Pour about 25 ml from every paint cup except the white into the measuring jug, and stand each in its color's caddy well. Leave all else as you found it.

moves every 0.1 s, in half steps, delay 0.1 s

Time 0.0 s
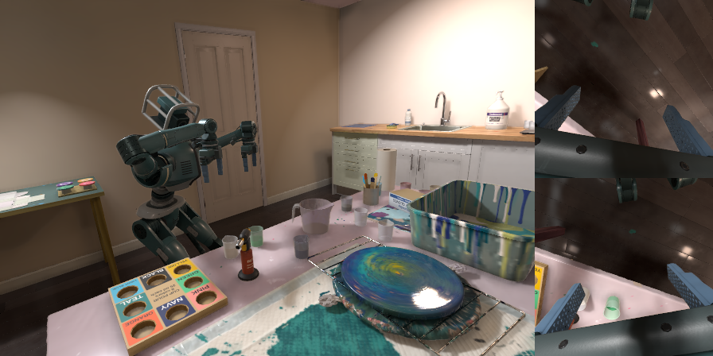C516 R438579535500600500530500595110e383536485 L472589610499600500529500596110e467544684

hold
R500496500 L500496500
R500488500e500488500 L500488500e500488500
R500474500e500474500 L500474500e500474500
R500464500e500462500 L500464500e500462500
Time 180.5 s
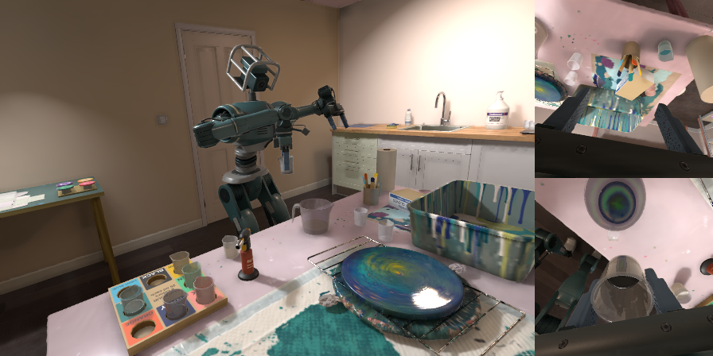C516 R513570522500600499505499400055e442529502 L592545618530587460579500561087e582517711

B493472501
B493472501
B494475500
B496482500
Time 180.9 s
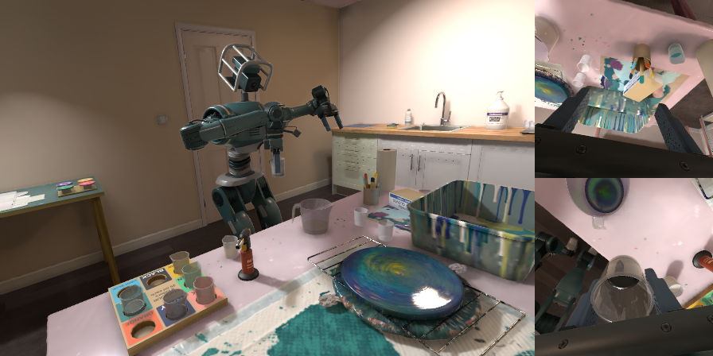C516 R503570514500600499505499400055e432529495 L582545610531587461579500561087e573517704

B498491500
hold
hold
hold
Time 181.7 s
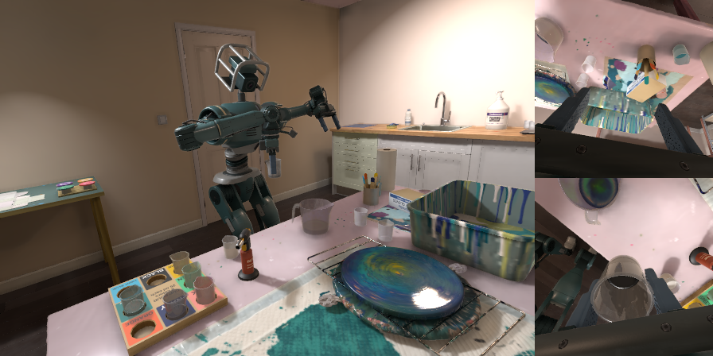C516 R501570512500600499505499400055e431529493 L581545609531587461579500561087e571517702

hold
R494502495
R485506489
R470514479500502500500
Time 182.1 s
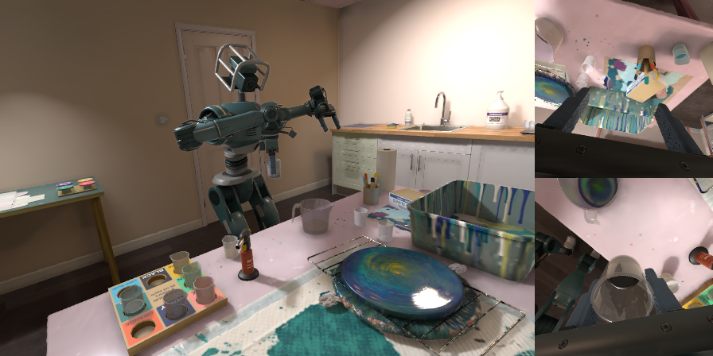C516 R500571511500600499505499400055e429529493 L581545609531587461579500561087e571517702

R455520468
R438526453500504500500
R425532443500504500500
R415536436500504500500
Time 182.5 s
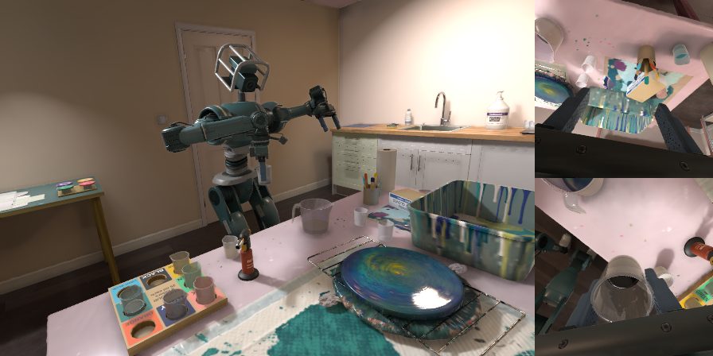C516 R487576502500600499502499400055e413530496 L581545609531587461579500561087e571517702

R412538434500504500500
R412538434500506500500
R412538434
R411538432500504500500
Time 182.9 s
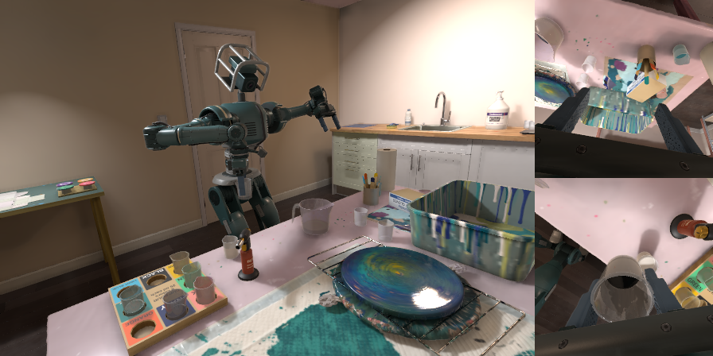C516 R468584488500600500499500400055e395528504 L581545609531587461579500561087e571517702

R412538432500506500500
R412538434
R412538434499504502500
R410538433499506502500
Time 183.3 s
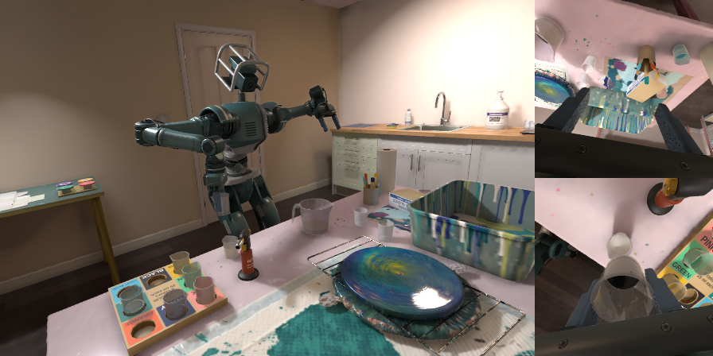C516 R449593474500600500496500400055e386524511 L581545609531587461579500561087e571517702

R412538432500506500500e480498515
R412538434
R412538432498504499500
R412540434500506500500
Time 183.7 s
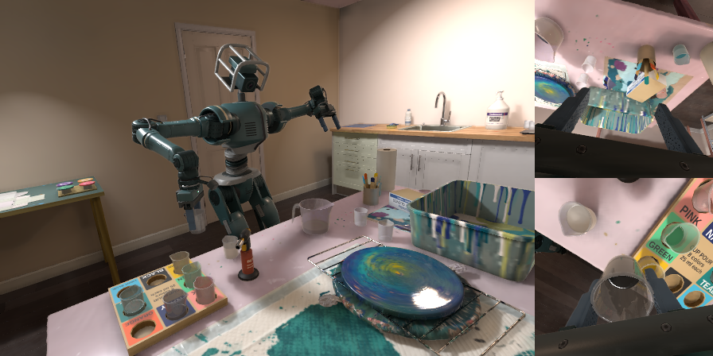C516 R429601459500600500492500400055e383524514 L581545609531587461579500561087e571517702

R412538434
R415536436497504501500
R420534440497504501500
R433528449499504502500
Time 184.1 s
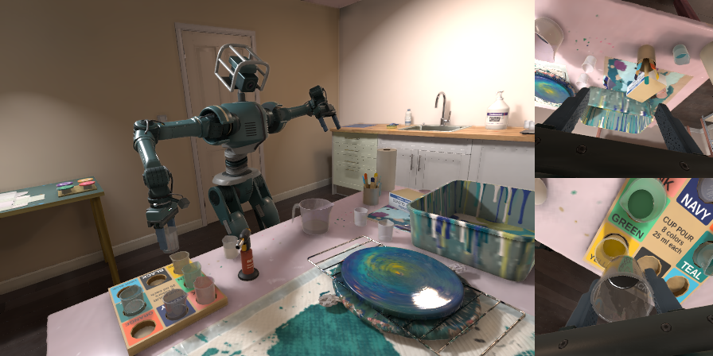C516 R411609446500600500489500401055e387526510 L581545609531587461579500561087e571517702

R446522459
R464516472500502500500
R479508484
R492504494
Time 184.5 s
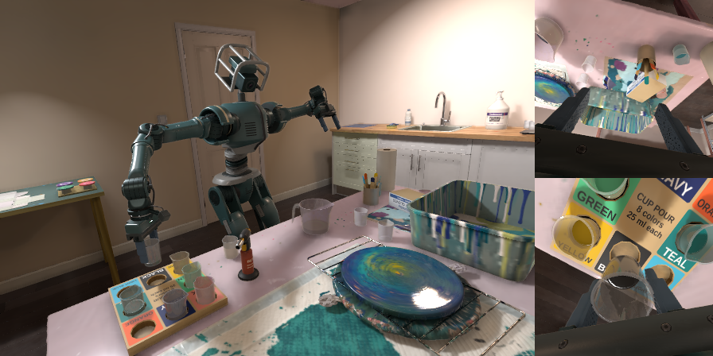C516 R402613439500600500487500401055e391529507 L581545609531587461579500561087e571517702

R498500499
hold
hold
hold
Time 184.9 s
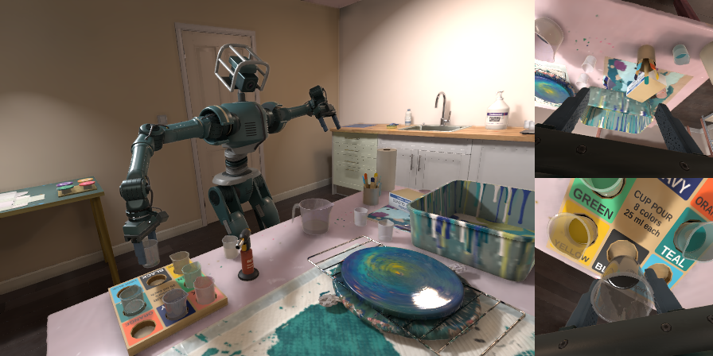C516 R402613439500600500487500401055e391529507 L581545609531587461579500561087e571517702

R502506501
R503512499
R504522500
R504532500
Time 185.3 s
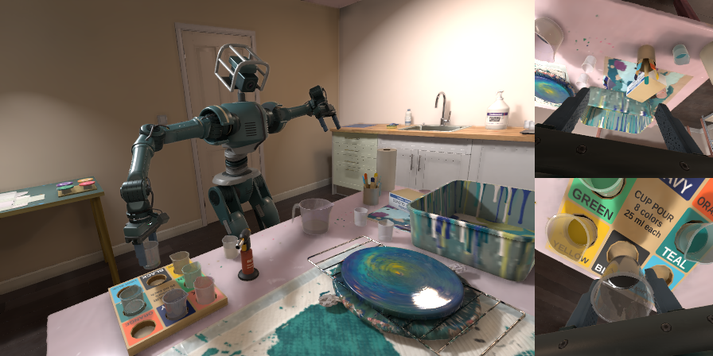C516 R402615439500600500487500401055e392529506 L581545609531587461579500561087e571517702

R504540500498500499500
R502542501
R502540501
R500536500
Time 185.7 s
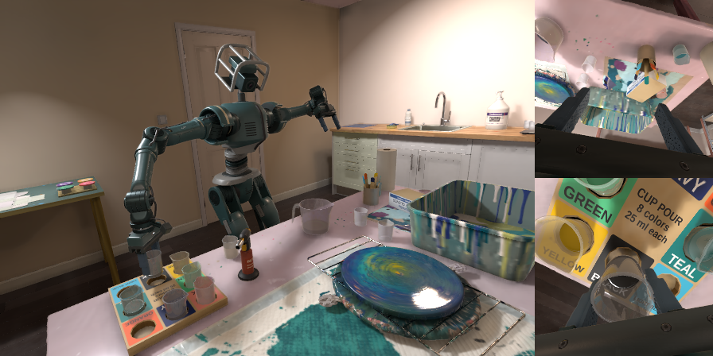C516 R403624439500600499487500401055e396533504 L581545609531587461579500561087e571517702

R500532500
R500526500
R502522501
R500518500
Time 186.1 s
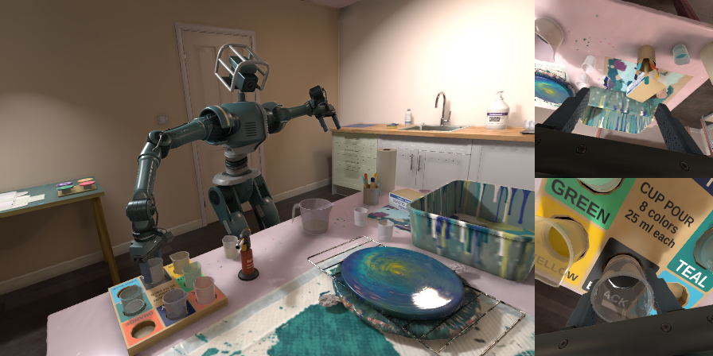C516 R403630439500600500487500401055e398536503 L581545609531587461579500561087e571517702

R500514500
R500508500
hold
hold
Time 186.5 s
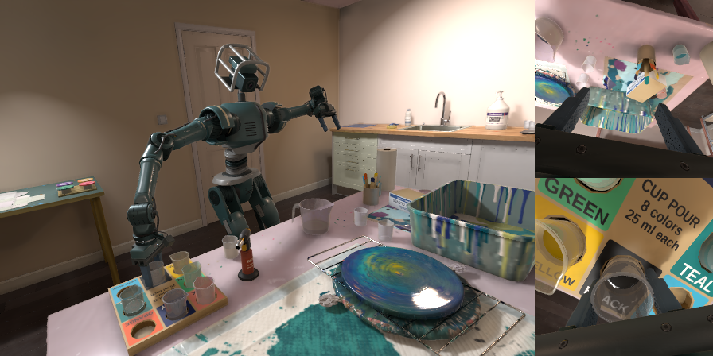C516 R403632439500600499487500401055e400537503 L581545609531587461579500561087e571517702

hold
R500502500500500500515
hold
hold
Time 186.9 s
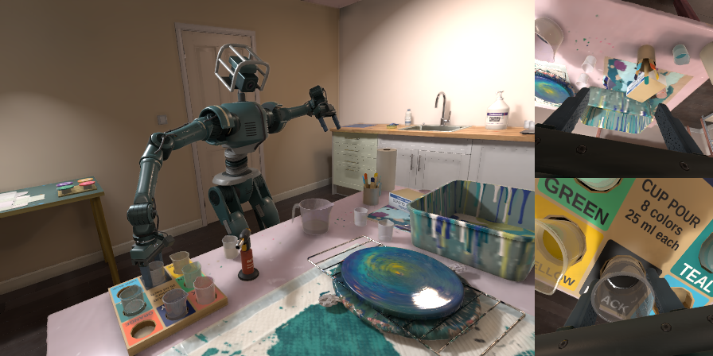C516 R403632439501600500487500401067e400537503 L581545609531587461579500561087e571517702

hold
R500498500
R500490500
R500480500
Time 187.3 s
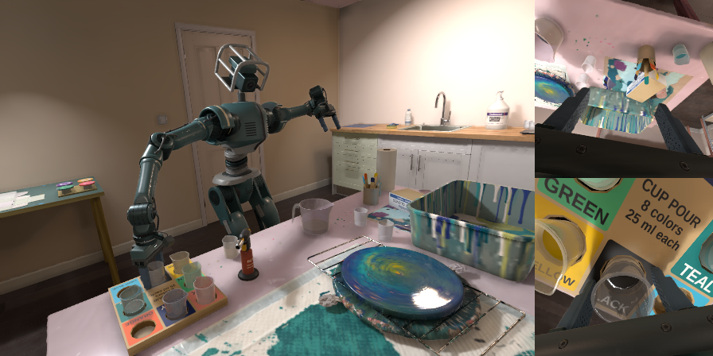C516 R403631439500600500487500401070e399537503 L581545609531587461579500561087e571517702

R500464500
R500450500
R502434501499498502500
R509424504501494503500
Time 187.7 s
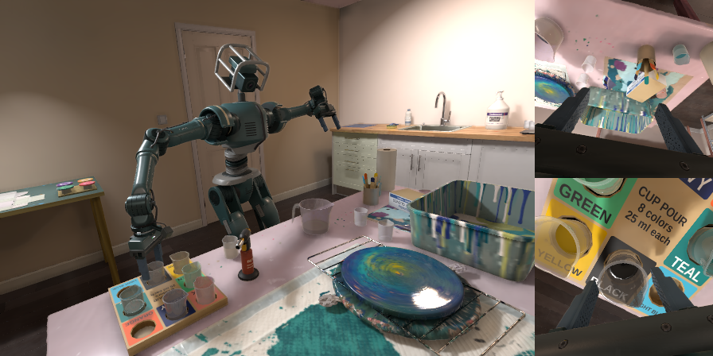C516 R403621439500600499488499401070e394531505 L581545609531587461579500561087e571517702

R524422511501486503500
R537428520499476506503
R554438532498464510500
R570448539497454512504
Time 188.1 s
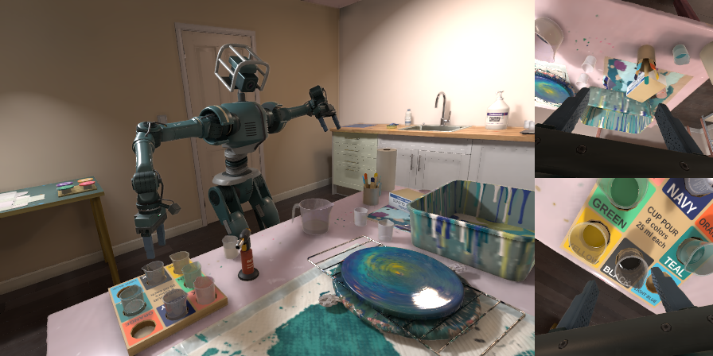C516 R411606443495600498505498400073e387526510 L581545609531587461579500561087e571517702

R583456548497444512500e489498510 Le500498500
R591460551498440514500
R595460551495438515500
R595462551493438514504
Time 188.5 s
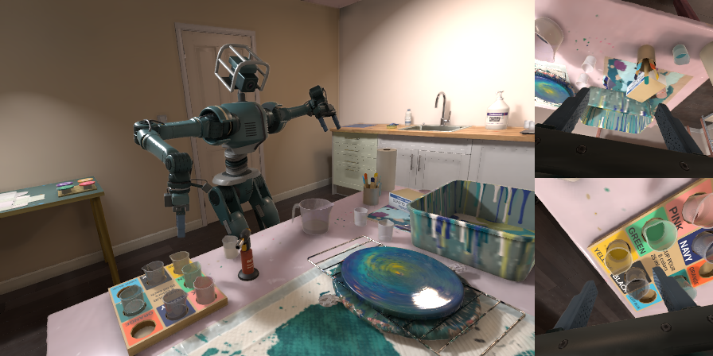C516 R430596454487599491547498412074e386525511 L581545609531587461579500561087e571517702

R595462551492438512500
R598462550490438511500
R599462549489438510500
R599460549488438507503
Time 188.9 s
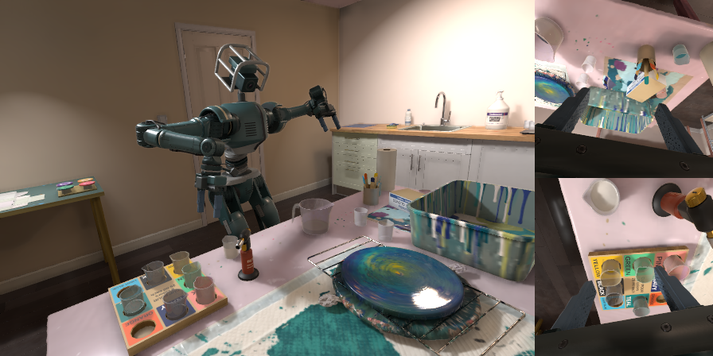C516 R451588464486596476582498443078e391527507 L581545609531587461579500561087e571517702

R599460549488438507500
R601462549487440505500
R602462550486440502500e549506470
R601460549484438501503e552502474
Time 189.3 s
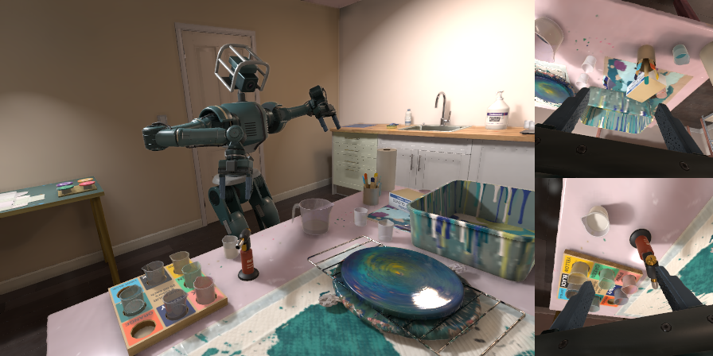C516 R473579475496592462599498485081e400529501 L581545609531587461579500561087e571517702

R599460549485440499500
R592466548487444500500
R579470539489454499500
R561476531492464498500
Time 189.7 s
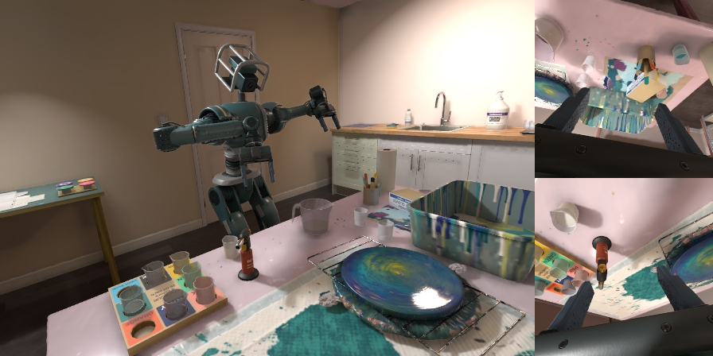C516 R493571485513588454597499526084e412530497 L581545609531587461579500561087e571517702

R539484521494476499500
R524492511496486500500
R511496505498494499500
hold
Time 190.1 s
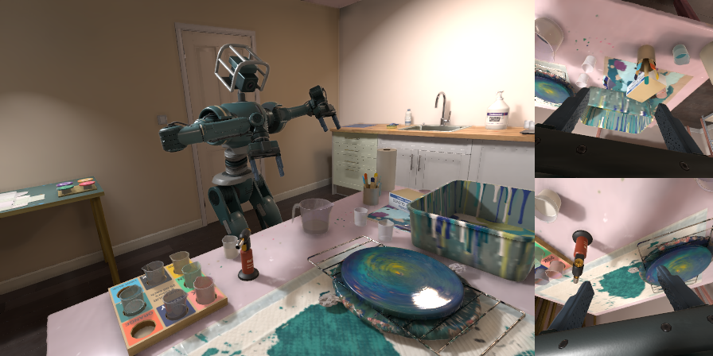C516 R499569488519586453592500538084e416530495 L581545609531587461579500561087e571517702

hold
hold
B502502503
B506507511
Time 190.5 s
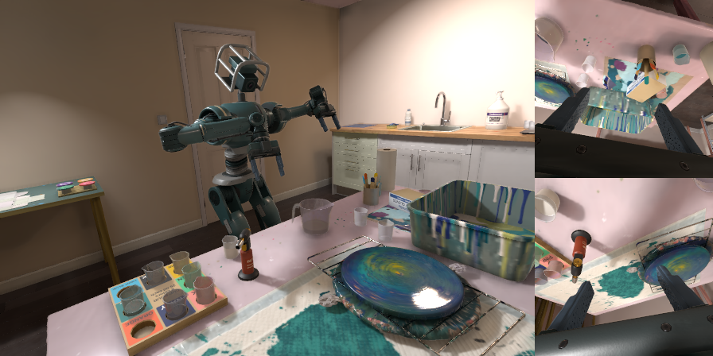C516 R499569488520586453592500538084e417530495 L581545609531587461579500561087e571517703

B511513522
B516519534
B521525543
B525530551
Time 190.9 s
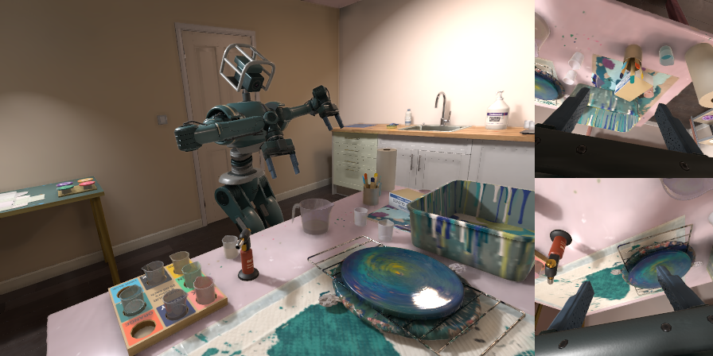C516 R521569494524586455588500547084e438530494 L591544623534587464573500568087e573517715

B528533557
R502500501 B530535562
B530537563
B530537563
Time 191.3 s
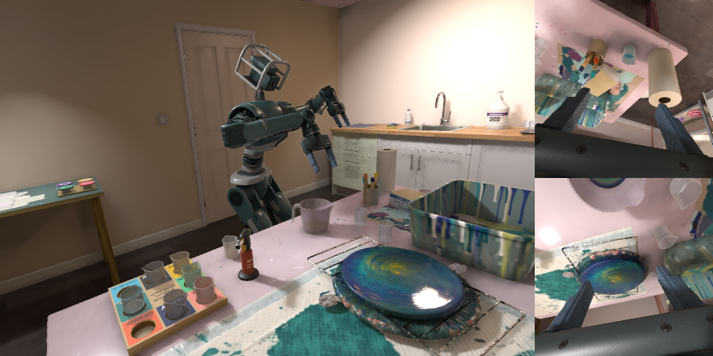C516 R563569512531586460579500562084e481530497 L609545651540587471559500580087e574517738

B529536561
B527533557
B524529550
B520524542
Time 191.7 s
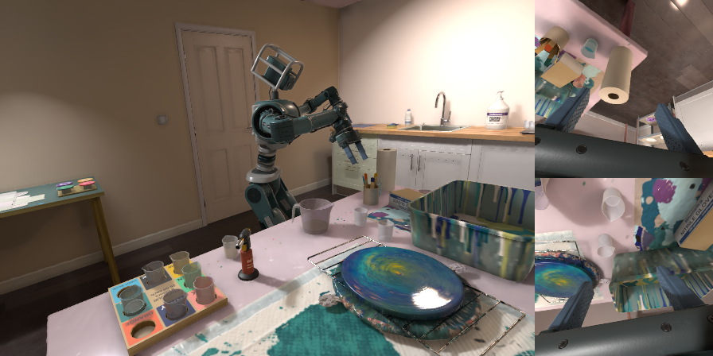C516 R598569536537586466567500574084e520530507 L620545681545587478545500589087e570517761

B516518532
B511512522
B505506511
hold
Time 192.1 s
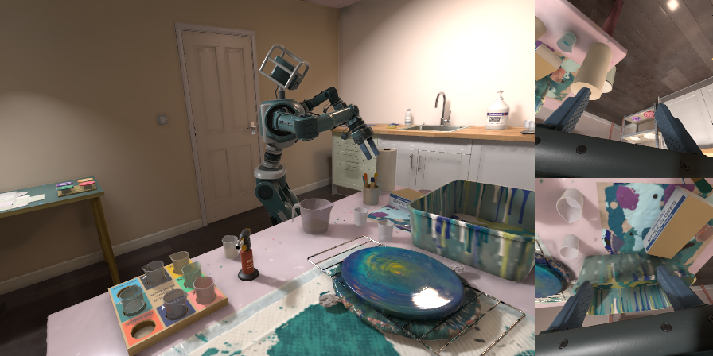C516 R612569548540586469561500579084e536530513 L623545694546587481538500592087e568517770

hold
hold
hold
hold
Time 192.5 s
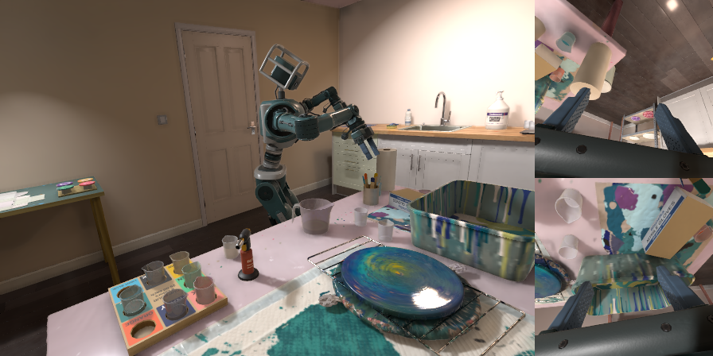C516 R611569547540586469561500579084e536530513 L623545693546587481538500592087e568517770

hold
R503502508501496503500
R509506518501492503500
R516512536502486505500
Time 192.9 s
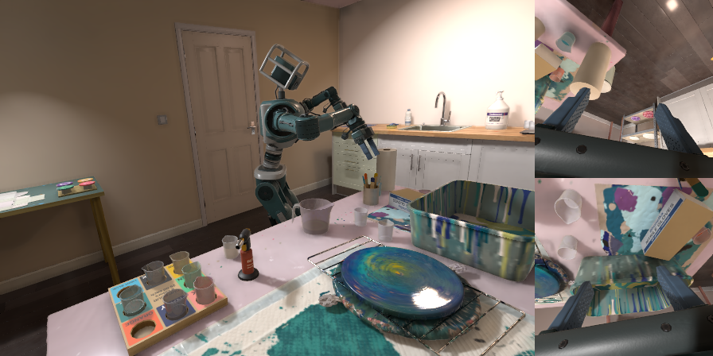C516 R612570549540587470559500581084e537530514 L623545693546587481538500592087e568517770

R524518553504478511500
R534524573507470514500
R542528590508462517500
R545532601507458519500
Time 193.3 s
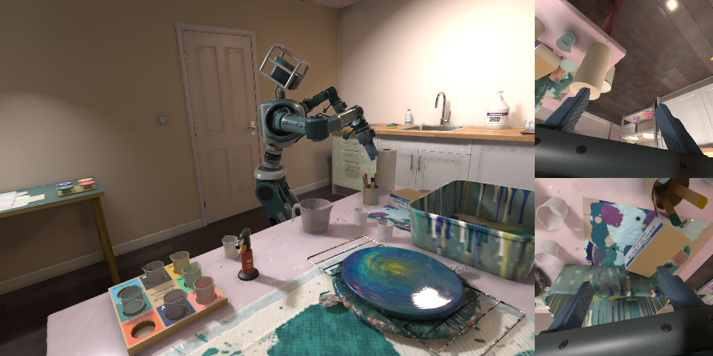C516 R619574564536592482541502591084e550532519 L623545693546587481538500592087e568517770

R546534605508456521500
R545534607506456520500
R544532605504456520500
R545532603501456521500
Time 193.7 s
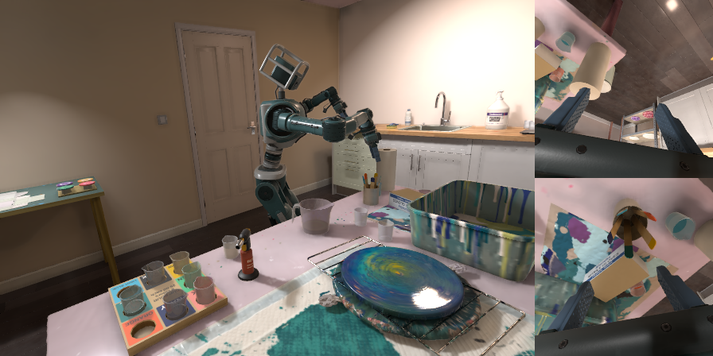C516 R629582587524597496509502600084e568536532 L623545693546587481538500592087e568517770

R545532601499456522500
R544532600499458522500
R542536595498458519500
R536546583497464516500
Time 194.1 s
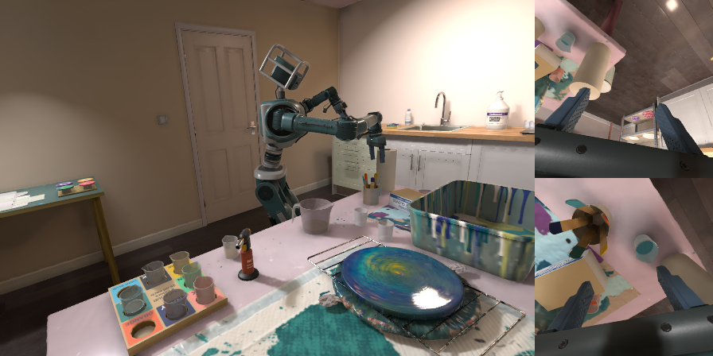C516 R639589608508600500476502597084e584538553 L623545693546587481538500592087e568517770

R530558567499470513500
R523570546500478509500
R515578529499486506500
R507574512
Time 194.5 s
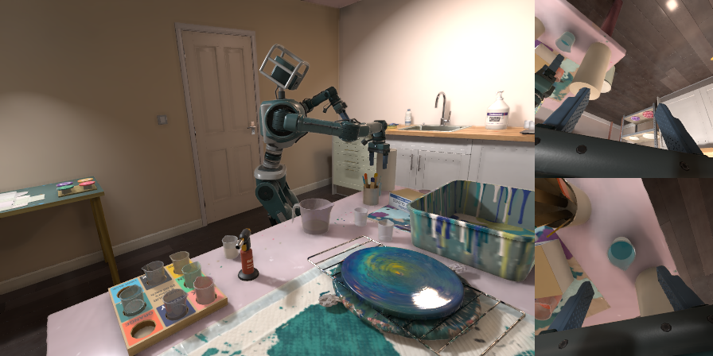C516 R644604620500600500460500591084e589543569 L623545693546587481538500592087e568517770

R503564504
R501546498
R500528500
R500512500
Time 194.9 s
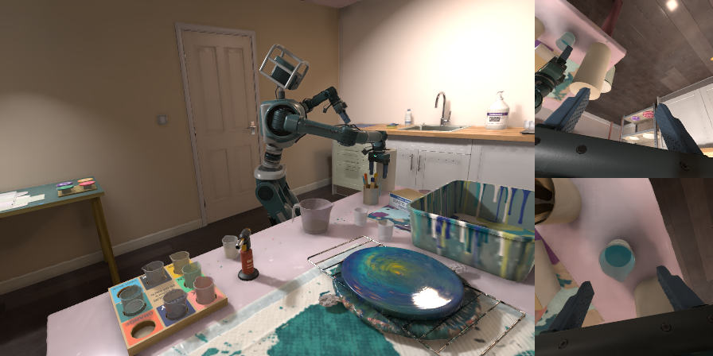C516 R644614620500600500459500591084e589548571 L623545693546587481538500592087e568517770

hold
hold
hold
hold
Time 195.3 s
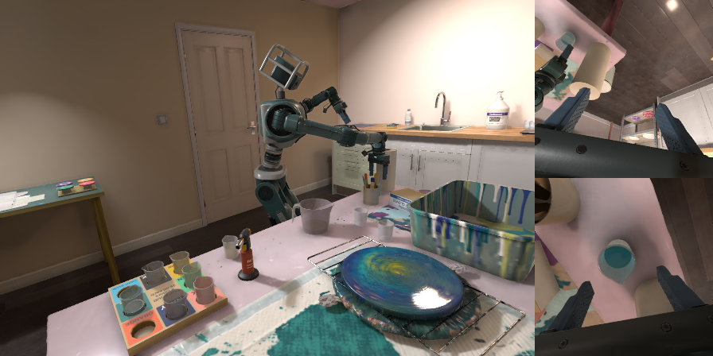C516 R644615620500600500459500591084e589548571 L623545693546587481538500592087e568517770

R497504496500502500500
R495512491500504500494
R493524488500506500500
R493536488500506500494
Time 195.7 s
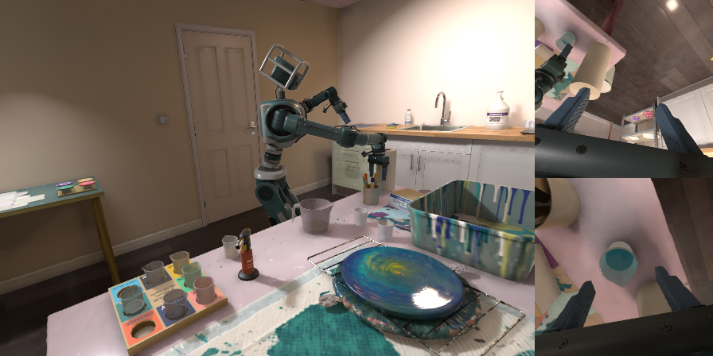C516 R643617618500600500462500592078e588550570 L623545693546587481538500592087e568517770

R495546491
R498554495500502500497
R500552500
R500546500500500500493
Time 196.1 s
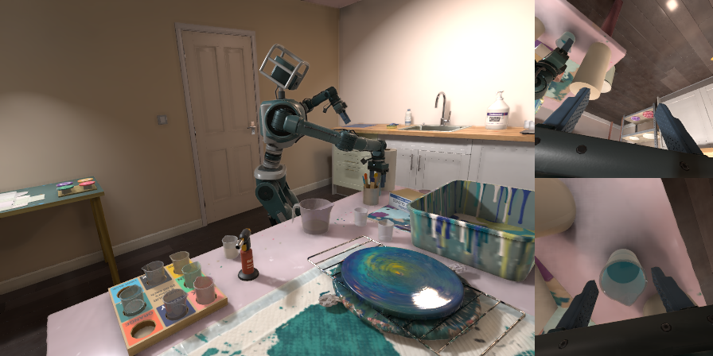C516 R643628617500600500464500593071e586555571 L623545693546587481538500592087e568517770

R500534500
R500522500
R500510500
hold
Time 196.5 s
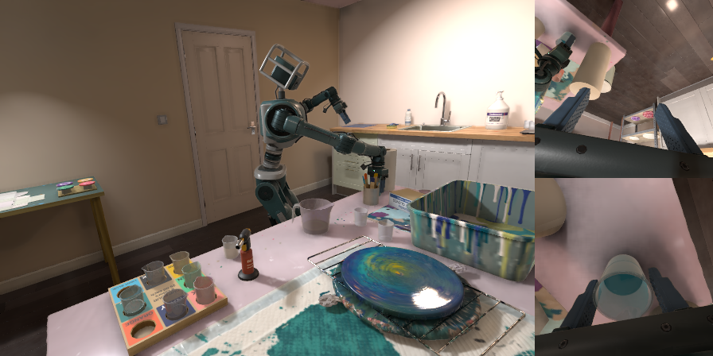C516 R643633617500600500463500593064e586557573 L623545693546587481538500592087e568517770

hold
R500500500500500500493
hold
R500498500500500500493
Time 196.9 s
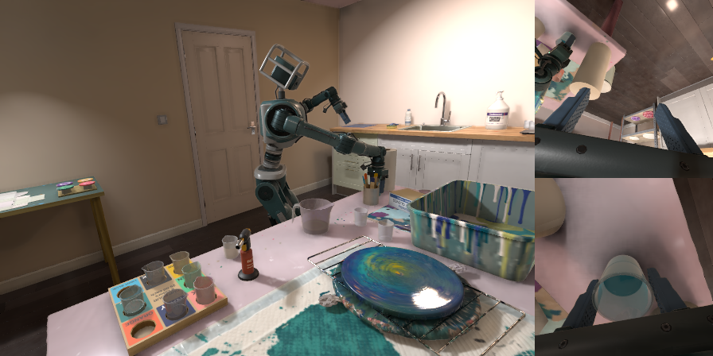C516 R643633617500600500463500593057e586557573 L623545693546587481538500592087e568517770

R500498500500500500493
hold
hold
R500500500500500500493
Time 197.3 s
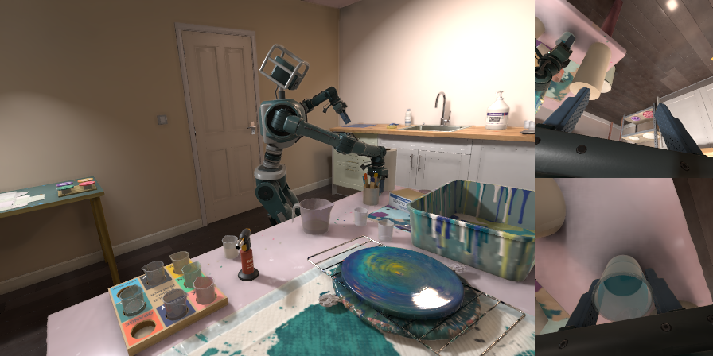C516 R642633617500600500463500593055e586557573 L623545693546587481538500592087e568517770

hold
hold
R500492500
R500482500
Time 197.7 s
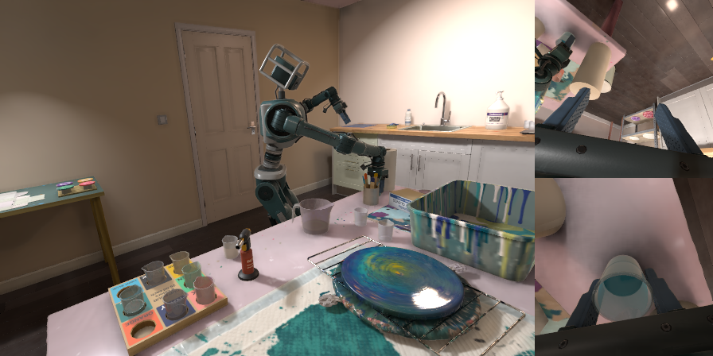C516 R642633617500600500463500593055e586557573 L623545693546587481538500592087e568517770

R500464500
R500446500
R501424498
R500408500
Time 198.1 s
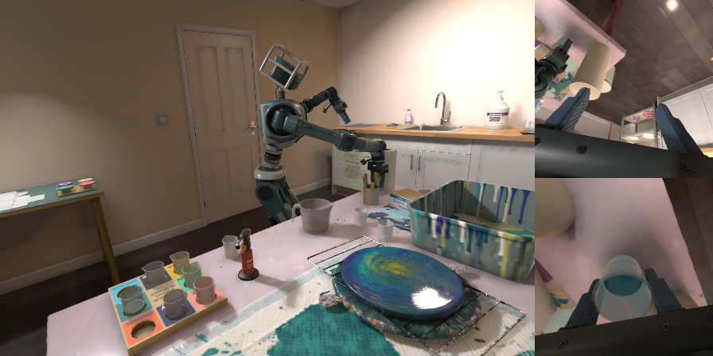C516 R643621617500600500463500593055e587551569 L623545693546587481538500592087e568517770

R500394500
R500386500
R499382497
R494386495500504500500
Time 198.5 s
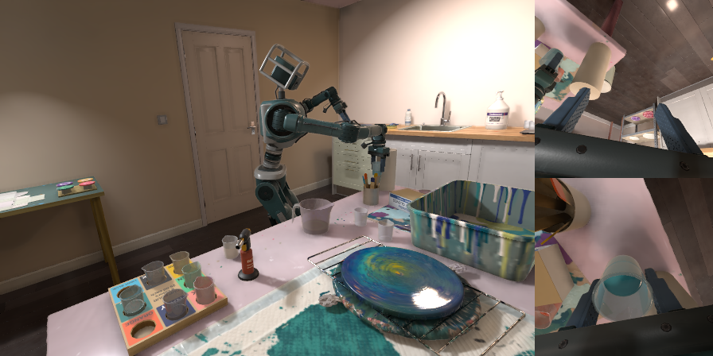C516 R643597617500600500463500593055e589540565 L623545693546587481538500592087e568517770

R484400486500512500500
R473420474500520500500
R453444458499532502500
R440464445499544502500
